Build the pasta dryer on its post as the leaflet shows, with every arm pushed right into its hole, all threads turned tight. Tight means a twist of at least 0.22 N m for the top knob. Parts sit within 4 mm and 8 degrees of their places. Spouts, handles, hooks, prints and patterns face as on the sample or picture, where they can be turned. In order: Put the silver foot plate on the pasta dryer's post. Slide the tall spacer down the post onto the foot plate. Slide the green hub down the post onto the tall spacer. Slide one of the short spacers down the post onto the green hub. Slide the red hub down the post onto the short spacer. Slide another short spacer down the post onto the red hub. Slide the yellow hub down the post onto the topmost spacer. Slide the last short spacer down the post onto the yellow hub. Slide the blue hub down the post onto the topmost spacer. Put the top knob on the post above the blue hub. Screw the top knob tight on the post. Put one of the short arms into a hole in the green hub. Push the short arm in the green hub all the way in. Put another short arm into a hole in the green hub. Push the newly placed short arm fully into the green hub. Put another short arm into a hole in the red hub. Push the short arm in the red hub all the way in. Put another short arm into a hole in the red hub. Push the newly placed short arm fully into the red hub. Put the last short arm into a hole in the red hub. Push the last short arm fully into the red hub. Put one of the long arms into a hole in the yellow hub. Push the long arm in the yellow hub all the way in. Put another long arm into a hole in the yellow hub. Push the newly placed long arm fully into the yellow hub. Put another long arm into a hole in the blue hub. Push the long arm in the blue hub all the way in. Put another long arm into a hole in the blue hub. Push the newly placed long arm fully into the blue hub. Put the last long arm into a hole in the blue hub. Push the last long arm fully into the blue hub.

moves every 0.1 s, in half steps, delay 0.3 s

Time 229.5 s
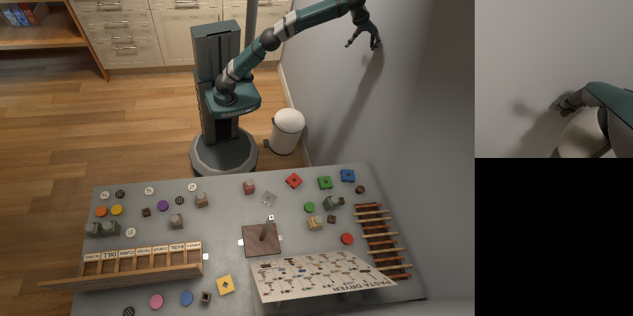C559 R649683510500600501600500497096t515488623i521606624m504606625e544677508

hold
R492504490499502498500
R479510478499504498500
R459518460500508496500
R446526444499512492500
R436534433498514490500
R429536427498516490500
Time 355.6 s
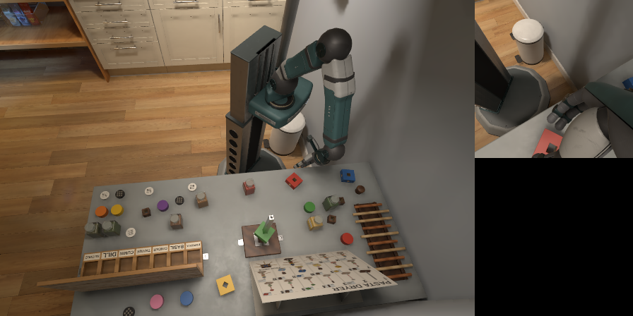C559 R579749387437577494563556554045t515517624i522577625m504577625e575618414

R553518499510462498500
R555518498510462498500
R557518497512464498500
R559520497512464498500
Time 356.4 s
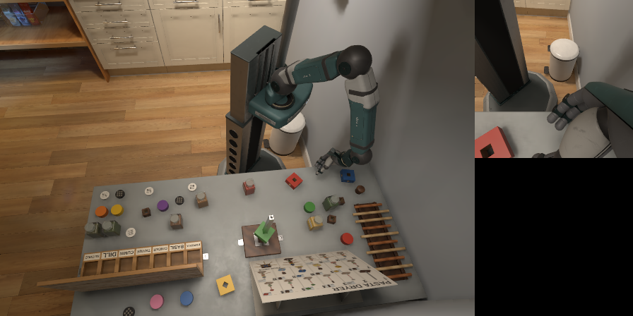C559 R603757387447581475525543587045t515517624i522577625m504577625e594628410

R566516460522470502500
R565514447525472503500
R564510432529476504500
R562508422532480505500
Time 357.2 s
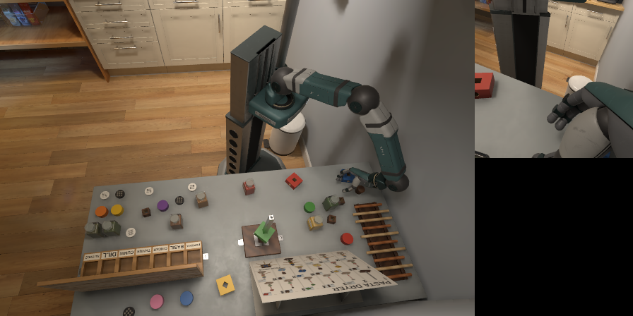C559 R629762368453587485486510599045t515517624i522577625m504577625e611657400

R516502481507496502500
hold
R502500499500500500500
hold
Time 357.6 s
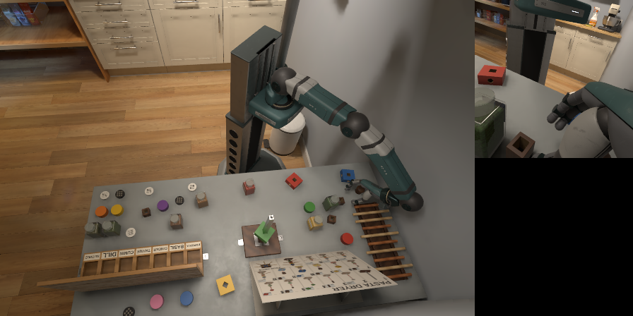C559 R636763357453588495479495598045t515517624i522577625m504577625e614684394

hold
hold
hold
R503500501
hold
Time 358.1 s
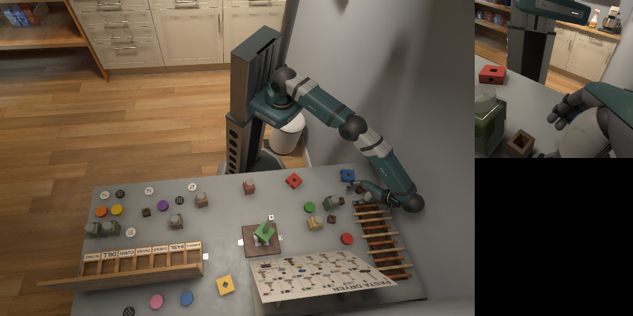C559 R637763357452588495479495598045t515517624i522577625m504577625e614688393

hold
hold
R484504498499506503500
R467508493498512507500
R458514491498514507500
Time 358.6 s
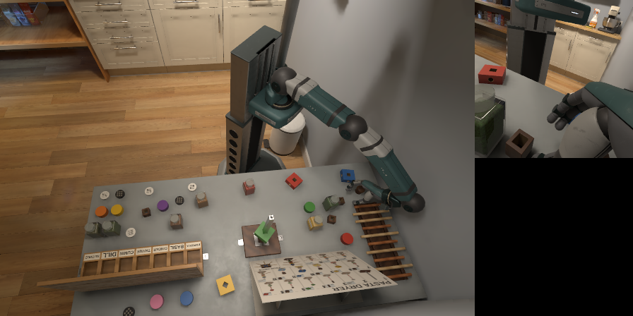C559 R637763357452588495479495598045t515517624i522577625m504577625e614688394

R460520490498514507500
R472526494500510504500
R486530497500506504500
R496532500501502502500
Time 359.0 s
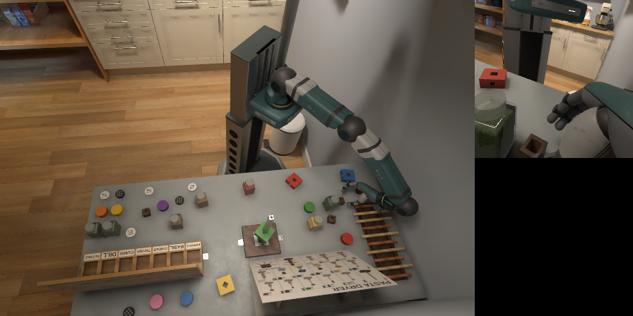C559 R632764356449586497486495599045t515517624i522577625m504577625e612687392

R498530501
R500518500
hold
R500500500
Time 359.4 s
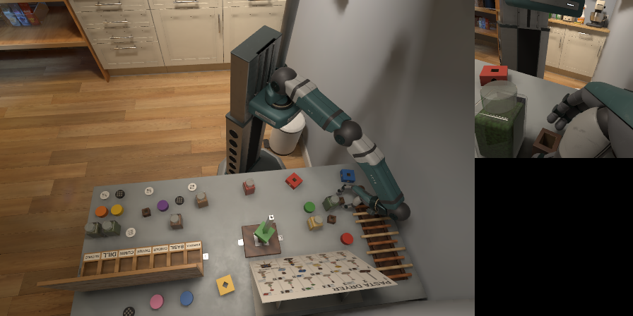C559 R627771355447585500491495599045t515517624i522577625m504577625e610692390

hold
Rt500505500i500496500m500496500
hold
Ri500496500m500496500
Rt500503500i500496500m500496500
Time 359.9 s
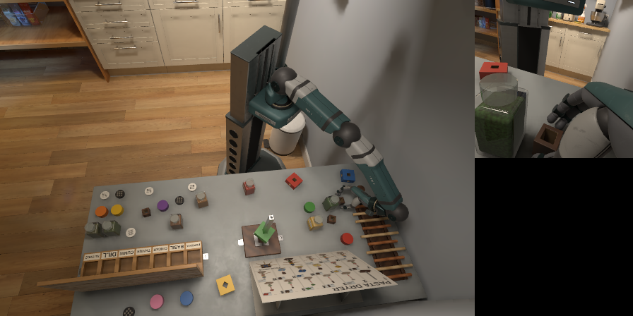C559 R627773355447585500491495599045t515517624i522577625m504577625e610694390

Rt500503500i500496500m500496500
Ri500496500m500496500
Rt500503500i500496500m500496500
Rt500503500i500496500m500496500
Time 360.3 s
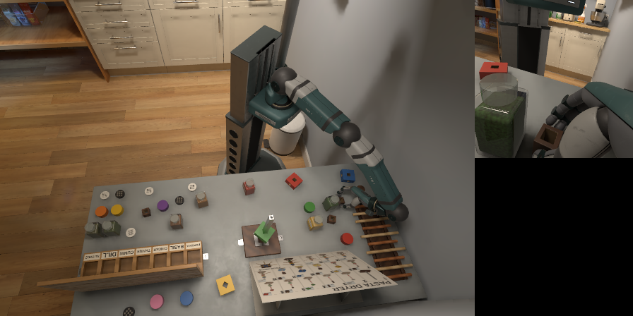C559 R627773355447585500491495599035t515522624i522572625m504572625e610694390

Rt500503500i500496500m500496500
Rt500499500i500501500m500496500
Rt500501500i499500500m499500500
Rt500504500i499498500
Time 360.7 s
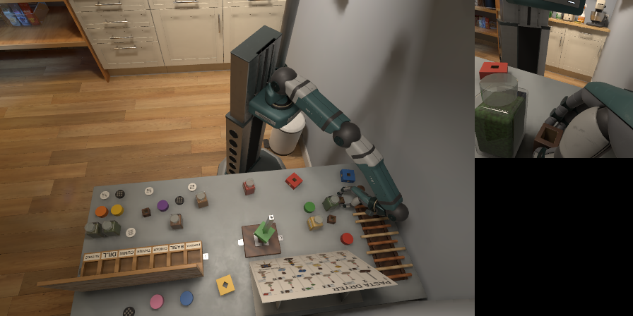C559 R627773355447585500491495599028t515524624i522567625m504567625e610694390

Rm500501500
R500500500500498496500t500505499m500499499
R498502501501494491500i500496499m501497499
R498502501501494491500
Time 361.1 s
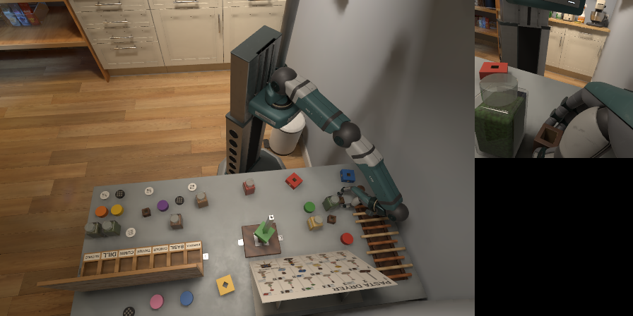C559 R627773355447585500491495599028t515524625i521567625m504567625e610694390

R498504501502496493500
R499504498500498496500t500505499m500498500
hold
hold
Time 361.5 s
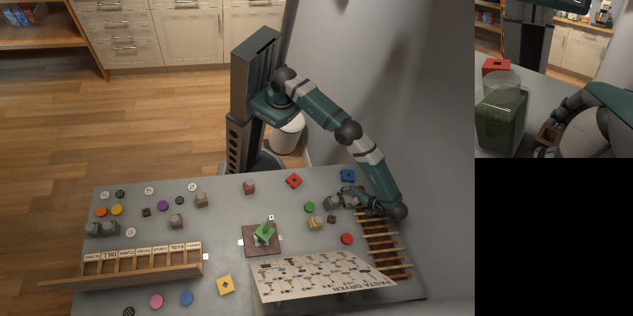C559 R627773355450587498488495599027t515525624i521567625m504566625e610690390

hold
Rt500508499i500494499m500497499
R500498500t500513497i500492498m500495498
R500482500t500514497i500491498
R500462500500500500500
R502444499496502501500
R501438497493506503500
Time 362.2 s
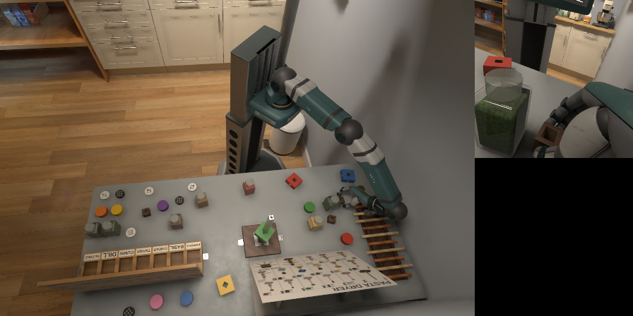C559 R627773355452588498486495599026t515526624i521566625m504566625e610689390

R504442494484512504500
R508448493479516506500
R508454493475520507500
R508458493472524506500
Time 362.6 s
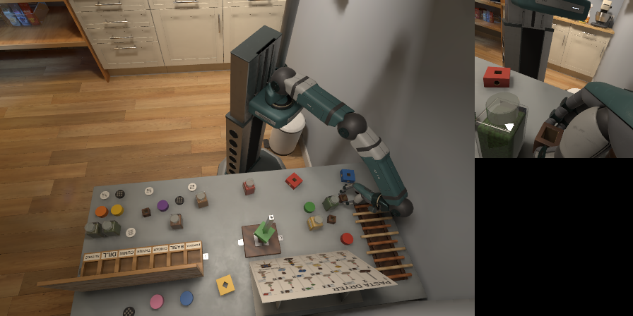C559 R627763355451587496488497599025t515526624i521566625m504566625e610680390

R502462499472526506500
R498464505474526504500
R492468512474526504500
R488472518475526503500
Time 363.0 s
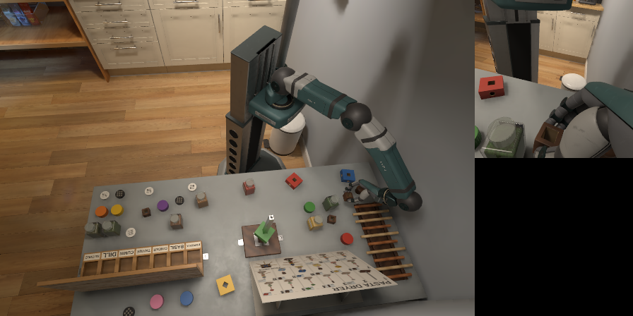C559 R629754353447584489502514599025t515526624i521566625m504566625e609668392

R483474524475528503500
R480476525475528503500
R477478528477530500500
R475482531477530500500
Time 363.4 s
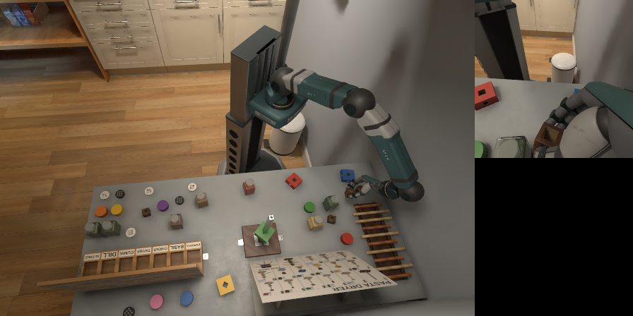C559 R628747355442580484519533592025t515526624i521566625m504566625e606655396

R474482533478530500500
R474482533478530500500
R474482533480530497500
R474482533480530497500
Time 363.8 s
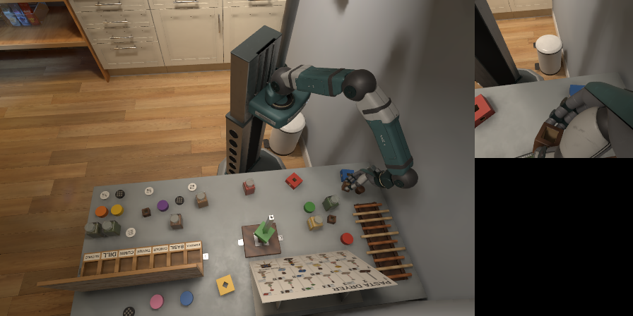C559 R623742361437576483537548579025t515526624i521566625m504566625e601641402

R474482533480532497500
R474480533481532496500t502514497
R474480532481532496500
R474482533483532496500
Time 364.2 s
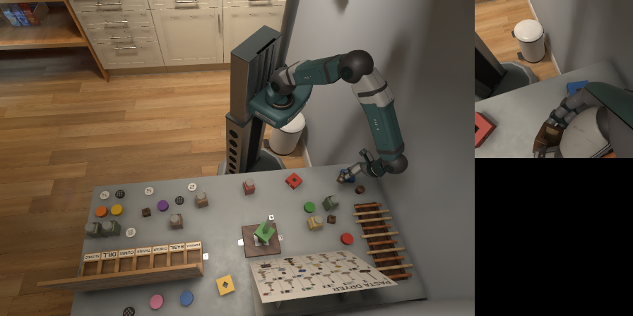C559 R618739368435574485553559561025t515526624i521566625m504566625e595629410

R474482533483532494500
R474482533484534493500
R474482533484534493500
R475482531486532492500
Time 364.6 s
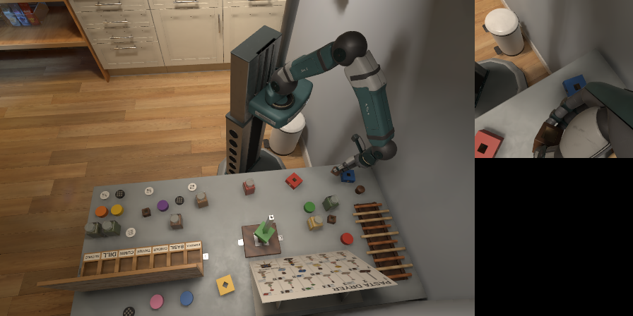C559 R613735376434574490566564539025t515526624i521566626m504566625e588620418

R477482528486530492500
R480486525489526494500
R484488521492520495500
R489492515494516496500
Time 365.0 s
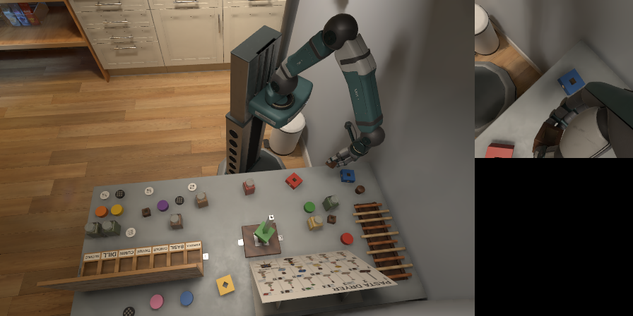C559 R608731383436577497576563515025t515526624i521566626m504566625e580613427

R495494508
R497498503
R500500500500500500500
hold
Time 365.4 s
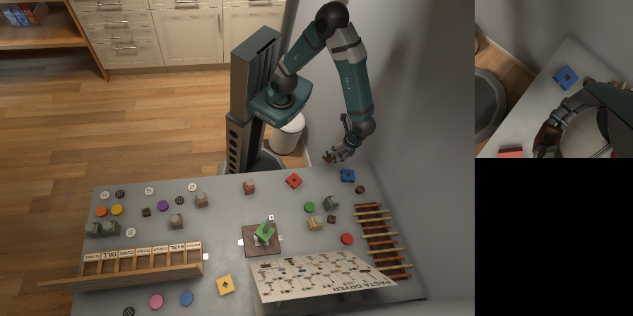C559 R605729387440580502580560499025t515526624i521566626m504566625e574609434

hold
B500500495
B500500484
B500500471
R499500498 B500500459
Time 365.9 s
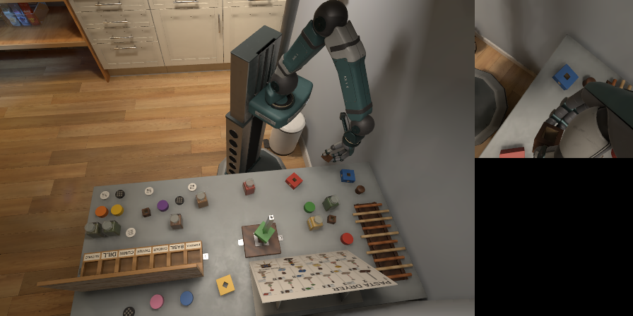C559 R604729388440580502580560497025t515526624i521566626m504566625e573609435

B500500449
R499500498 B500500439
B500500431
R497500499 B500500425
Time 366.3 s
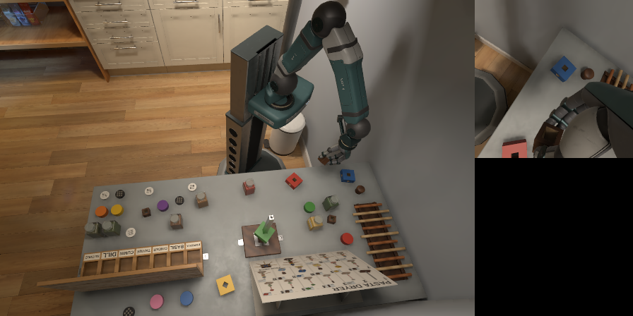C559 R599729384440580506579560492025t515526624i521566626m504566625e571609433

B500500420
B500500418
B500500417
R500498500500502500500 B500500418
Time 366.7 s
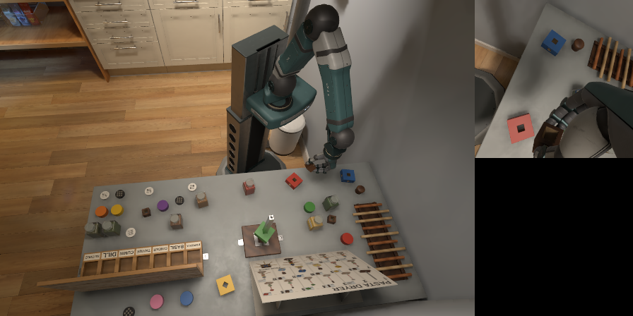C559 R582729375442580518576560477025t515526624i521566626m504566625e564609428

B500500421
R500500500 B500500426
B500500432
B500500440
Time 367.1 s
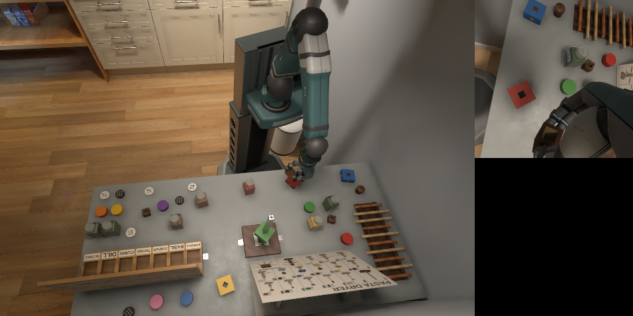C559 R560729369448580531569560459025t515526624i521566626m504566625e555609424

B500500450
B500500461
R502500499500498500500 B500500472
B500500484
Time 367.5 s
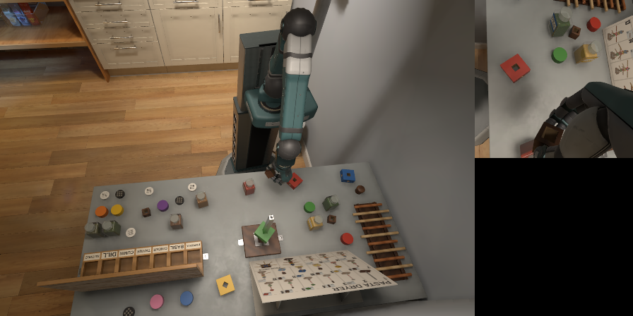C559 R540729367456580541559560446025t515526624i521566626m504566625e547609423

R502500499 B497500494
B486500500
R501498502 B473500501
B466500501
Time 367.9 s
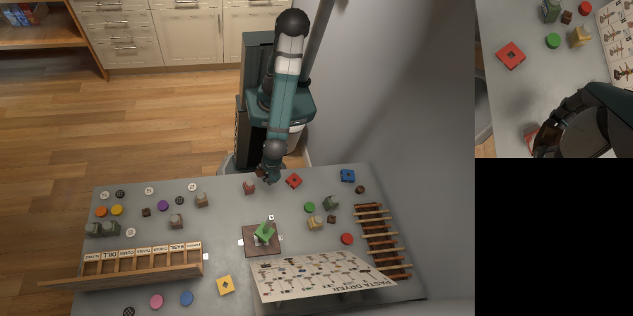C559 R532729368459580544555560442025t515526624i521566626m504566625e543609423

B473500500
B487500501
B498500504
B501500511
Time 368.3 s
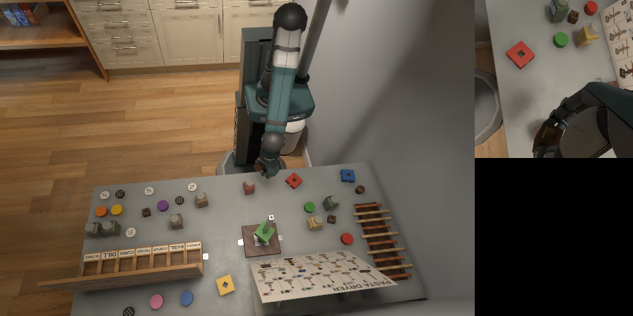C559 R531729375459580544555560442025t515526624i521566626m504566625e542609432

B501500519
B500500526
R502500499 B500500533
B500500539
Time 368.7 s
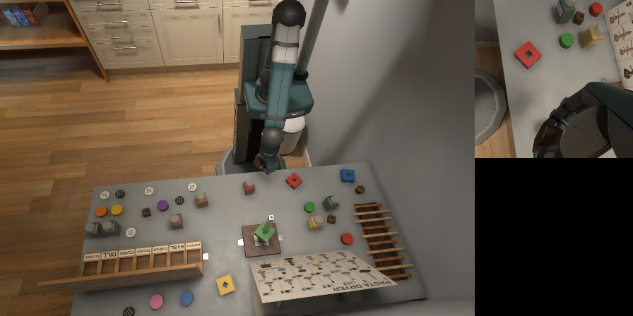C559 R532729380458580544555560443025t515526624i521566626m504566625e542609435

B500500546
B500500552
B500500558
B500500563
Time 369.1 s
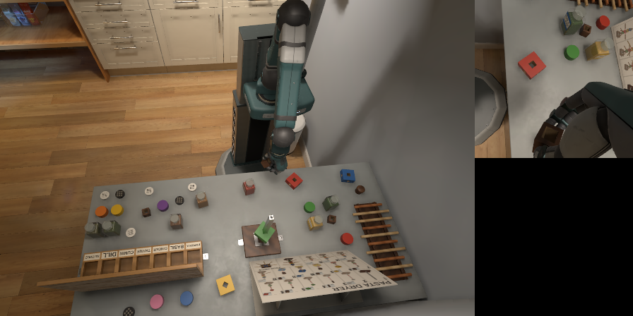C559 R541729379455580540560560448025t515526624i521566626m504566625e546609435

B500500568
R501500502 B500500573
B500500577
B500500581
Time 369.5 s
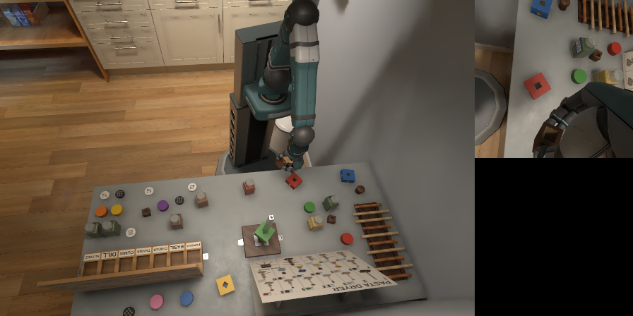C559 R556729380449580532568560458025t515526624i521566626m504566625e553609436

Ri499491497m500496499 B500500584
B500500586
B500500587
B500500589
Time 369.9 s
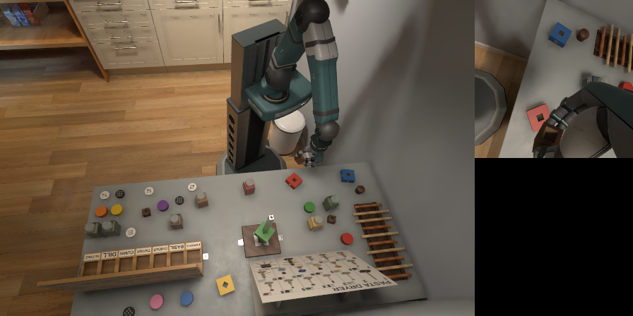C559 R577729386443580520575560474025t515526624i521566626m504566625e561609439

B500500590
B500500590
B500500590
B500500588
